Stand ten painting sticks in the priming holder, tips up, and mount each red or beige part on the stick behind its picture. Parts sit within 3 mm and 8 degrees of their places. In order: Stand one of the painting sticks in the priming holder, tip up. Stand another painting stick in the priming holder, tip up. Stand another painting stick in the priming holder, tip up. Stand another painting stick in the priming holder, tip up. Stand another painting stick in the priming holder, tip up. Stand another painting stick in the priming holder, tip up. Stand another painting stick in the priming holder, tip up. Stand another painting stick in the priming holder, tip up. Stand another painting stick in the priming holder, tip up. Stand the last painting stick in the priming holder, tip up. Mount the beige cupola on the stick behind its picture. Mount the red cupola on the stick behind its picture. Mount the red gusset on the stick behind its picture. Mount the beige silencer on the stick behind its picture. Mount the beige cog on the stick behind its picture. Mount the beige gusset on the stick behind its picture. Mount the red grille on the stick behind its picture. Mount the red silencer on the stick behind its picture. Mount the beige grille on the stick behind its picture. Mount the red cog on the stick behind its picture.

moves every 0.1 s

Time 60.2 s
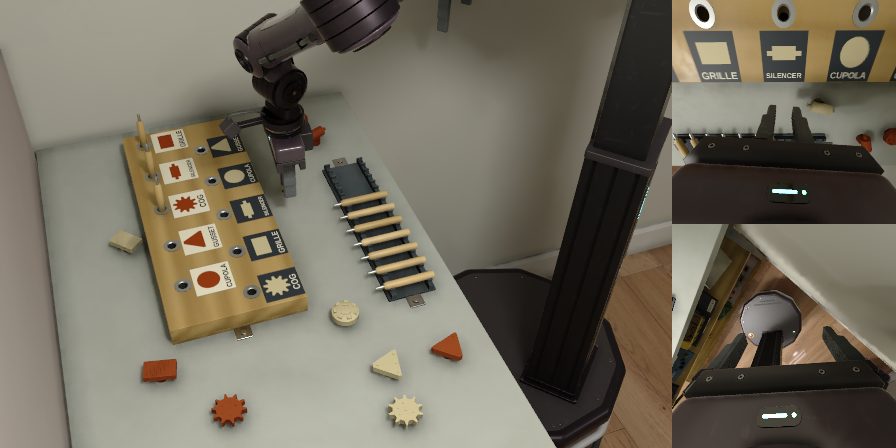C544 R555703608500600500547500588110e645662601 L479732512506600502475500597022e503616460

L535499505505497482500
L535499505505497482500
L535499505505498482500
L535500506505498482500
L533500506505497482500
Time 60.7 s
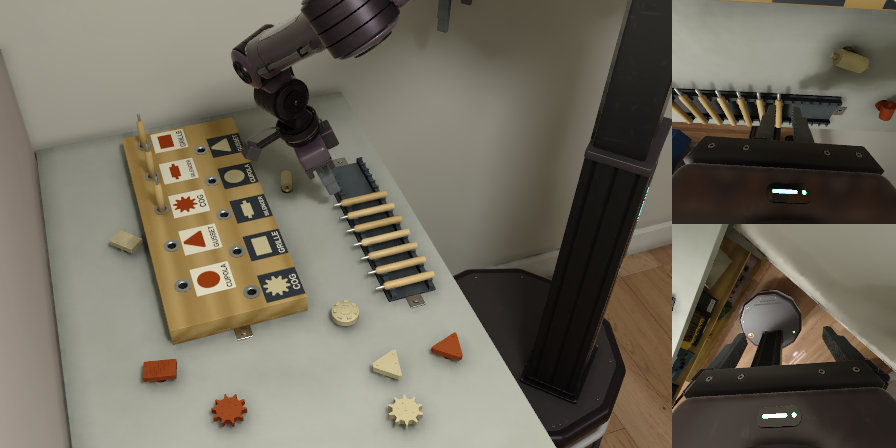C544 R555703608500600500547500588110e645662601 L498732515539591512470500595022e503619461

L532500505505497483500
L528501504505498487500
L522503503503499492500
L514505502501500496500
L508505501501500498500
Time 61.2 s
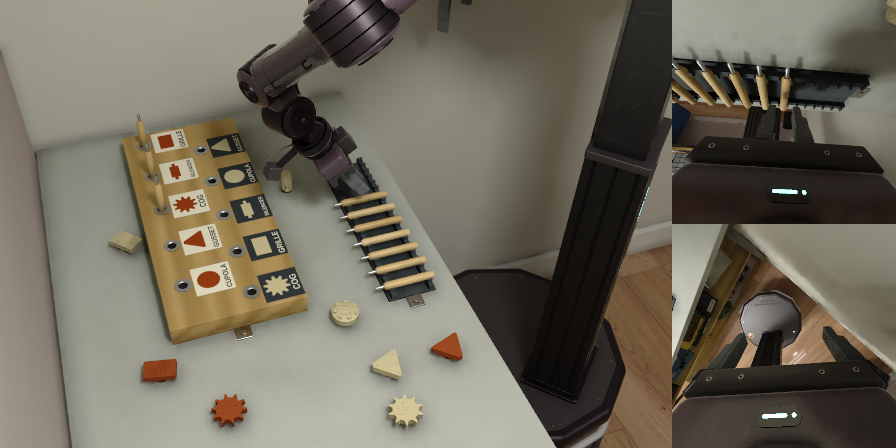C544 R555703608500600500547500588110e645662601 L510734517554582518468500595022e504623463

L503504500
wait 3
L501499501
hold
hold
L501505501
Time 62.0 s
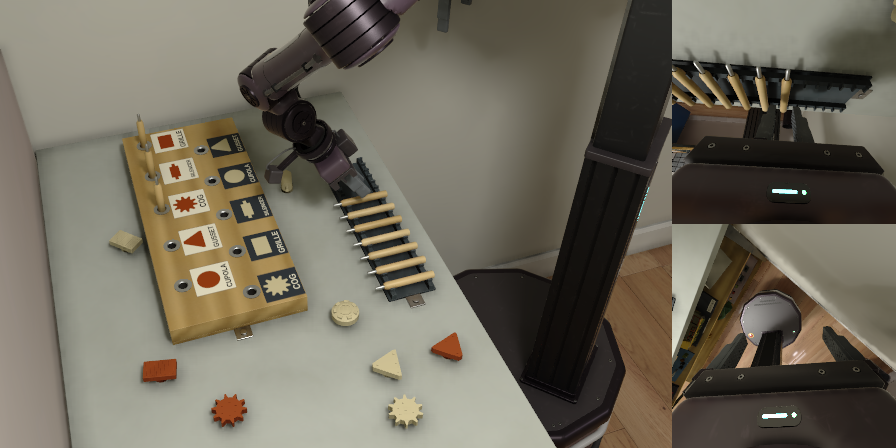C544 R555703608500600500547500588110e645662601 L510735517554582519468500595022e504623463

L500511501499499500500e496504509
L501515500
L500516500
L502514500
L501508500
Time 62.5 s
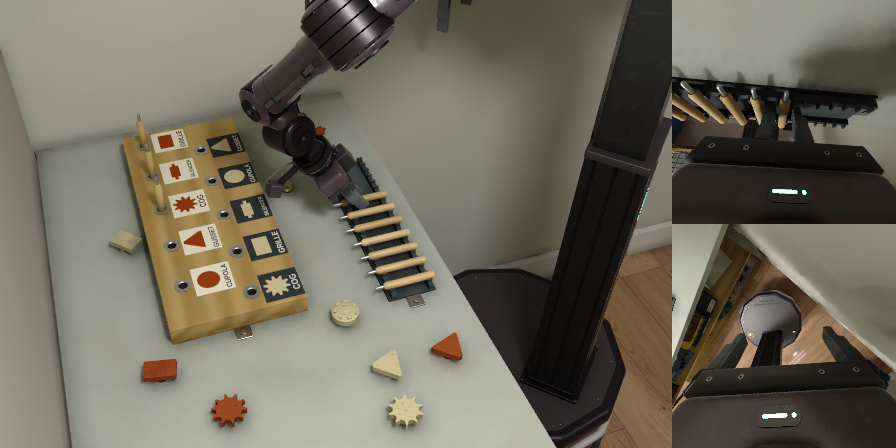C544 R555703608500600500547500588110e645662601 L509743517554582519467500594022e503627468

L502503500
hold
hold
L501499501500500500478
hold
hold
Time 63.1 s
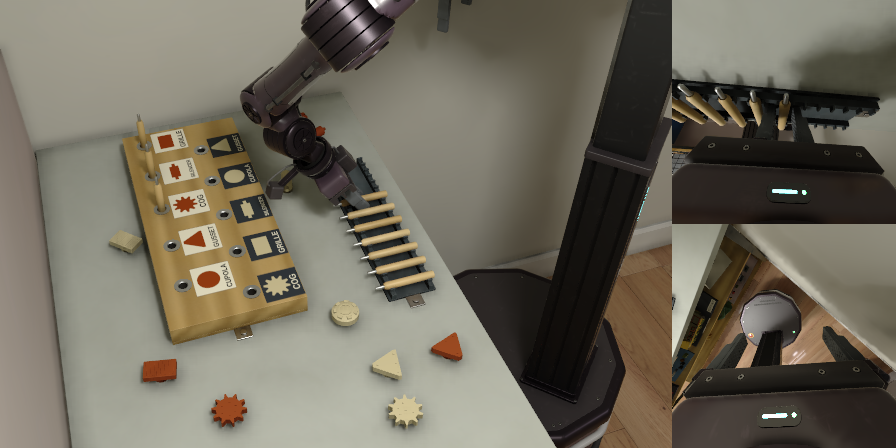C544 R555703608500600500547500588110e645662601 L510744517554582519467500594022e503628469

hold
L501499500
hold
hold
hold
L500490501
